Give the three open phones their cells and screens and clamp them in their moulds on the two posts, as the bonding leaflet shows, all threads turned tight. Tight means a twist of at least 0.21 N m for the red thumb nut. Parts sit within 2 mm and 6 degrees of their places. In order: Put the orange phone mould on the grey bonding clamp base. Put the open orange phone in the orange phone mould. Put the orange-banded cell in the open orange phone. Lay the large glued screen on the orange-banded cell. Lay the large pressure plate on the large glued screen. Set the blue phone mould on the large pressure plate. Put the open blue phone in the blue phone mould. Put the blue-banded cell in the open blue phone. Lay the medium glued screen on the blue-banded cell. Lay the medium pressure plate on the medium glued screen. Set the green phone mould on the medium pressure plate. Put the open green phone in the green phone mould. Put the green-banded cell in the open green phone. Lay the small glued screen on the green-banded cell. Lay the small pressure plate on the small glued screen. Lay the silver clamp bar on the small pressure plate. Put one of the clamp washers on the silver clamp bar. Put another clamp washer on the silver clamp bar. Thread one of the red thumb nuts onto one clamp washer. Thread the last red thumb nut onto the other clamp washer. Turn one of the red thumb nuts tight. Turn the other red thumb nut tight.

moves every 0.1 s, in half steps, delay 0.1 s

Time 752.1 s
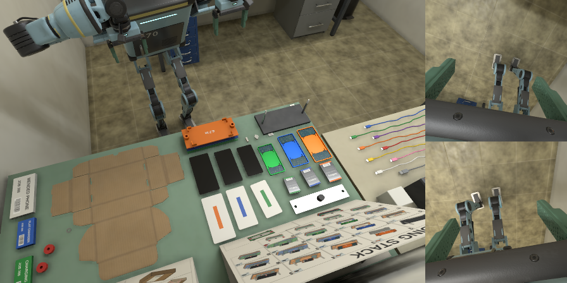C558 R414666459500600501410500456110e344626432 L513648478499600500410500457110e554616539

hold
B501501500
B503503499
B505506497
B508509496
B511513495
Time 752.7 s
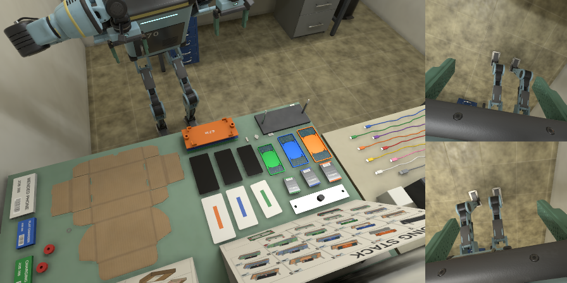C558 R415666458500600501410500457110e345626432 L515648477500600500409500458110e556616538

B514516494
B517518493
B519520492
B521523491
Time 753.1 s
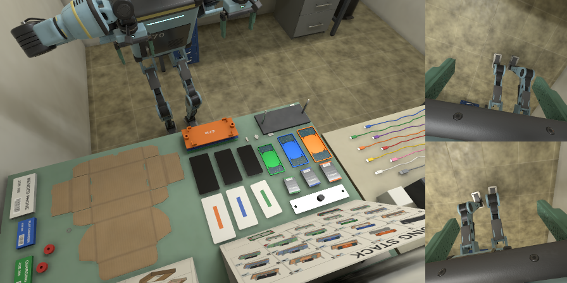C558 R422666456500600501409500458110e352626431 L522648473500600500409500459110e564616533

B523526490
B526528488
B528530488
B529532487
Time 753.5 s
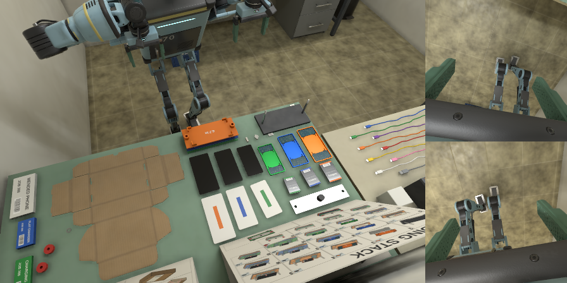C558 R434666452500600501408500461110e362626429 L534648466500600500407500462110e578616524

B530533487
B532535486
B533536486
B534537485
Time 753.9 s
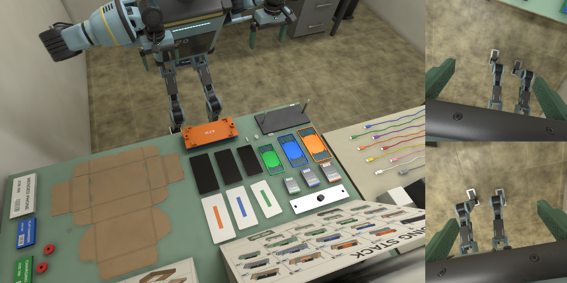C558 R449666445500600501406500465110e377626425 L549648455500600500406500466110e596616512

B534537485
B535538484
B535538484
B536538484
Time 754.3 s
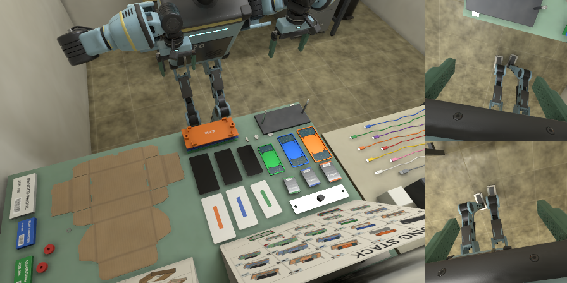C558 R465666437500600501405500470110e392626420 L566648442500600500404500470110e615616497

B535538485
B534538485
B534538485
B533536485
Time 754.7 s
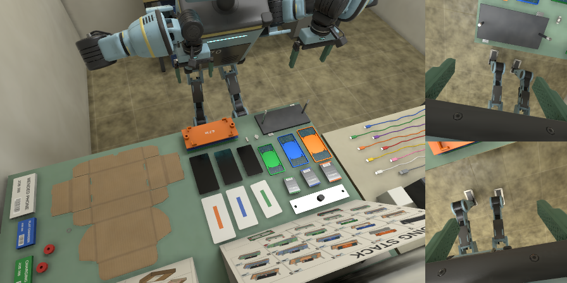C558 R482666428500600501403500474110e408626415 L583648428500600500403500475110e634616481

B532535486
B531533487
B529532488
B527530488
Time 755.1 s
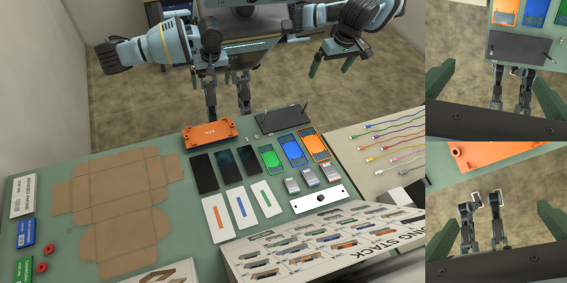C558 R497666419500600501402500478110e422626409 L598648415500600500402500479110e651616465

B526528488
B524525489
B521523491
B518521492
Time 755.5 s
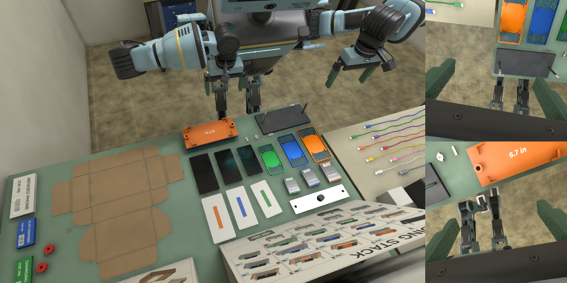C558 R508666411500600501402500482110e433626404 L609648403499600500402500483110e664616452

B516518493
B514515494
B512513495
B509510496
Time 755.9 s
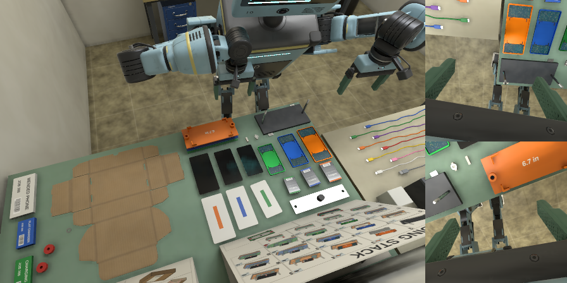C558 R516666406500600501401500484110e441626401 L616648396499600500401500485110e673616443

B506506497
B503503499
hold
hold
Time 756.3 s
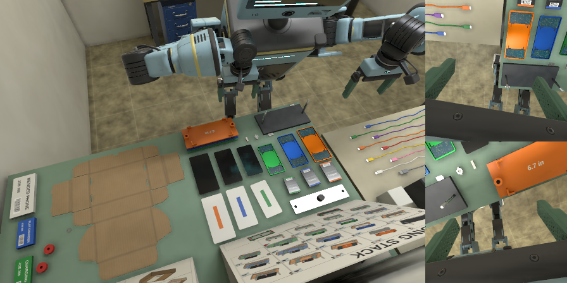C558 R518666404500600501401500485110e443626399 L619648393499600500401500486110e676616440

hold
hold
hold
R482516492500520500500
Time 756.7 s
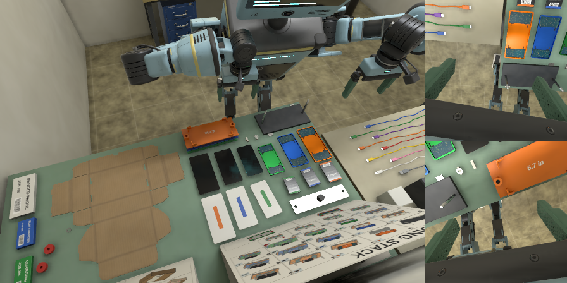C558 R518666404500600501401500485110e443626399 L619648393500600500401500486110e676616440

R463532482500542500497
R456538479500558500500
R458538479500566500500e458518530
R461536481498570500500
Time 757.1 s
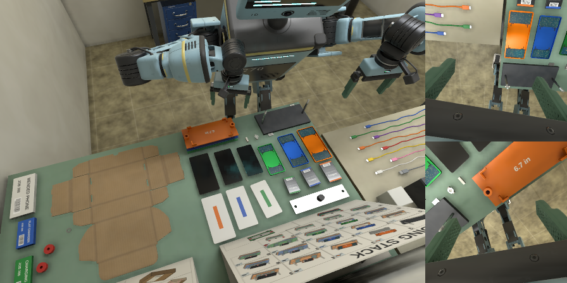C558 R511673401500600501402500519107e437630403 L618648393500600500401500486110e676616440

R463532482498570500500
R463532482500572500500
R461534482500572500496
R461538482498570500500
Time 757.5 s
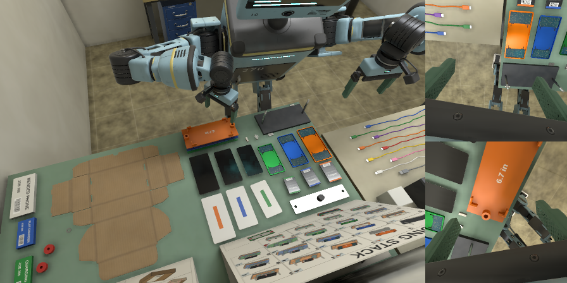C558 R503680397500600501426499567107e429635409 L619648393500600500401500486110e676616440

R463542482498568500497e472520529
R472546486500556500500
R481546490500542500500
R491530496500522500500
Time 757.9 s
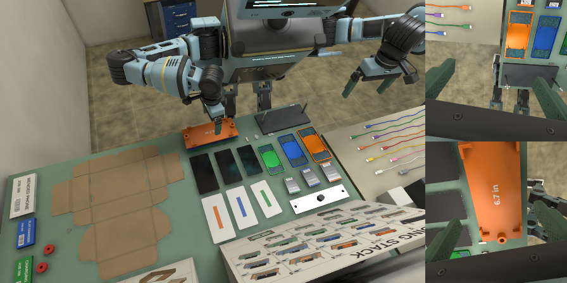C558 R496690393500600501464499593102e423640415 L619648393500600500401500486110e676616440

hold
R500500500
R500500500500500500500
R498502500
R498516500
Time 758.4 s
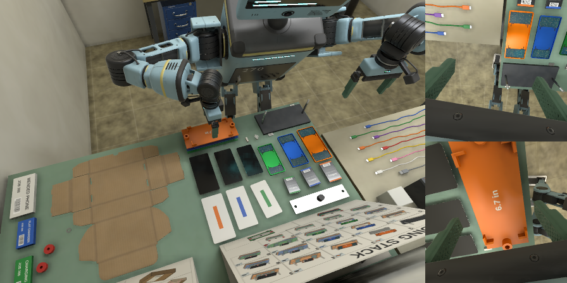C558 R495692393500600500470500595102e422642415 L619648393500600500401500486110e676616440

R498532500
R498544500
R498548500
R498540500
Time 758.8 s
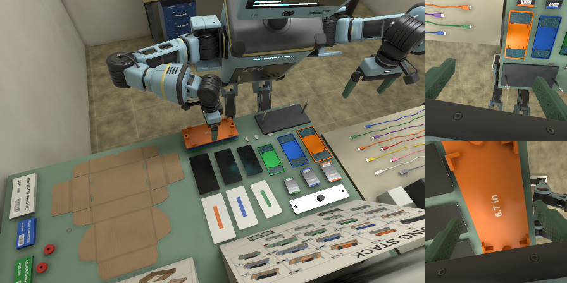C558 R495699393500600500470500595102e421644416 L619648393500600500401500486110e676616440

R498528500
R500514500
hold
hold
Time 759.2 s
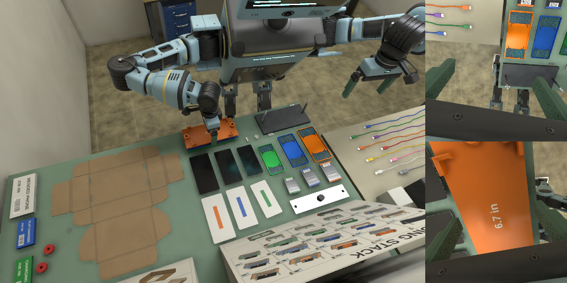C558 R494705393500600500470500595102e421647416 L619648393500600500401500486110e676616440

hold
R500500502502498500482
hold
R500500500500500500500
hold
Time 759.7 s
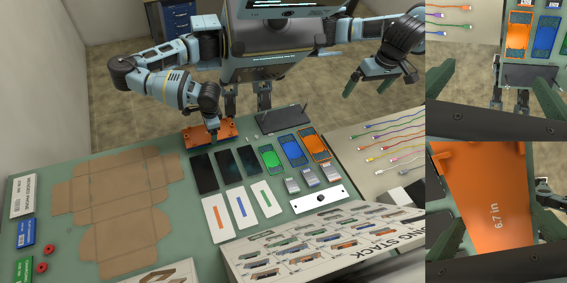C558 R494705393500600501469499595092e421647416 L619648393500600500401500486110e676616440

R500488500
R502464500e500478502
R522442505500500500490
R555432516
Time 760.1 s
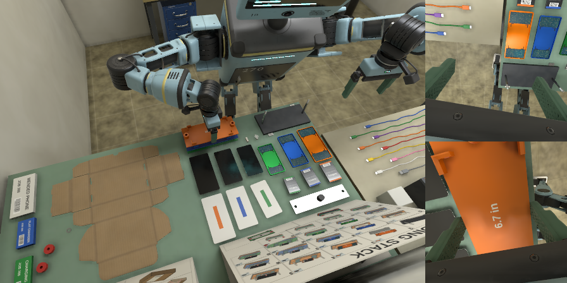C558 R494702393500600501469499595091e421645416 L619648393500600500401500486110e676616440

R586440525
R608456532e592444421
R617472536e611446421
R620482538e625454428
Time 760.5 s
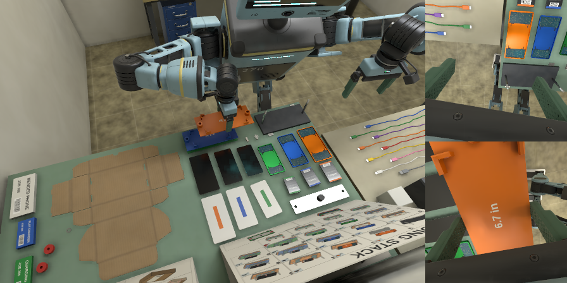C558 R511689398500600501469499595091e435635403 L619648393500600500401500486110e676616440

R622488537e629460439
R624490537e637464452
R622490537e636468466
R622490537
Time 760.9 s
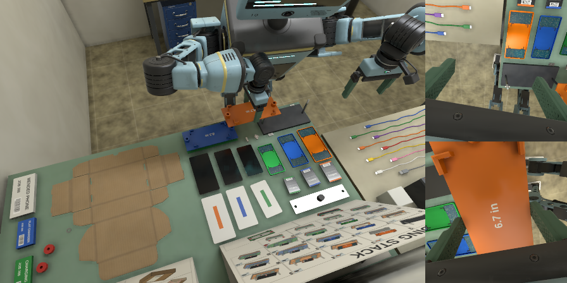C558 R538686406499600501469499595091e464625389 L619648393500600500401500486110e676616440

R622492537
R619494536
R601506530e609492507
R564524518
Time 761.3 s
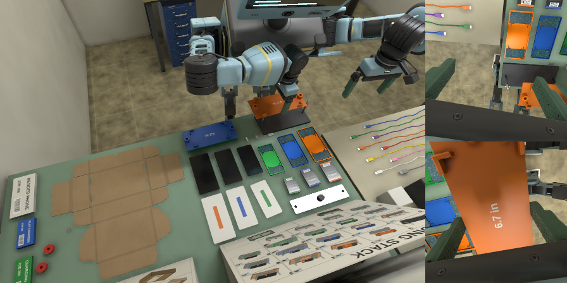C558 R564684414499600501469498595091e494621386 L619648393500600500401500486110e676616440

R530526507
R510514500
hold
hold
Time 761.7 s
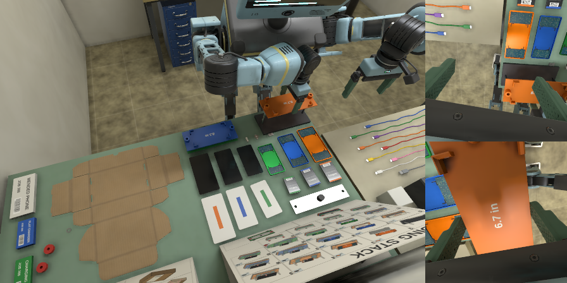C558 R573688417500600501469499595091e504622387 L619648393500600500401500486110e676615440

hold
R500506498
R501512498498500500500
R501518498
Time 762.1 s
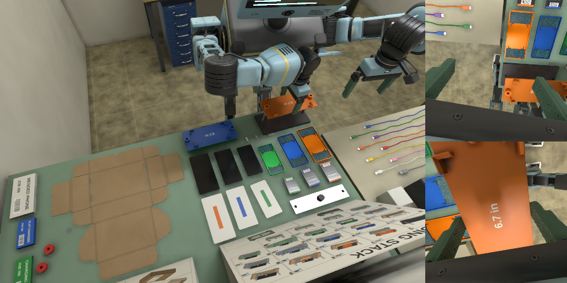C558 R573689417500600501469499595091e504622387 L619648393500600500401500486110e676615440

R500522500
R500528500
R500528500
R500518500
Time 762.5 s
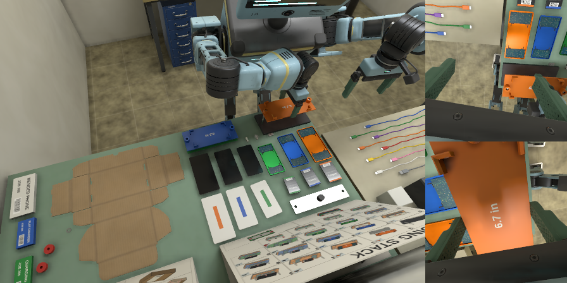C558 R573695417500600500469499595091e505624386 L619648393500600500401500486110e676615440

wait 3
R500506498
R500502498
R497502497
hold
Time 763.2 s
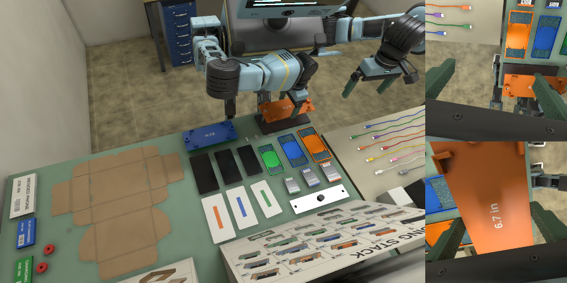C558 R573695417500600500469499595091e505625386 L619648393500600500401500486110e676615440

R499502496
R500502498
R500504498
R500504500
